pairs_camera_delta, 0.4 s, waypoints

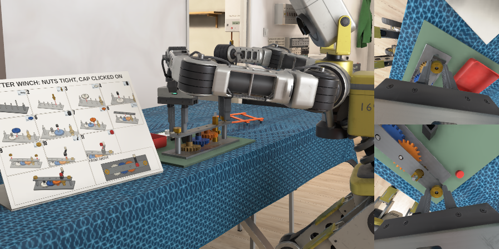R 126 -30 1624, 0 98 18, -36 -17 92, 29. L -27 10 1424, 1 98 19, -93 -6 37, 27. Base. Camera 367, 0 -98 -19

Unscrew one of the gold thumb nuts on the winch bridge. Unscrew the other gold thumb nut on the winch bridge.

R: position x=+0 y=+1 z=+0 rotation rx=-0.1 ry=-17.0 rz=-3.2 grip=-27 | L: position x=+0 y=-2 z=+0 rotation rx=+0.0 ry=-16.9 rz=-3.3 grip=-26 | base forward=+0 left=+0 turn_left=+0.0
